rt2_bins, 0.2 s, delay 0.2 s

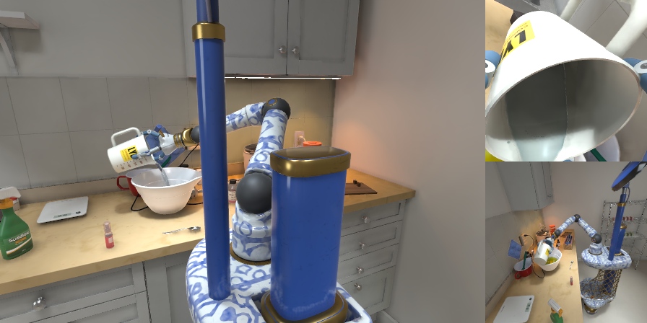R 590 262 271, 40 88 -25, 92 -38 13, 112, tips 0 -72 147, 51 30 147, -53 31 146. Base. Camera -542 294 497, 89 -38 -25, -39 -92 -1

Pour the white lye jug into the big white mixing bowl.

0 128 127 128 135 128 128 80 128 128 128 128 128 128 128 128 128 128 128 128
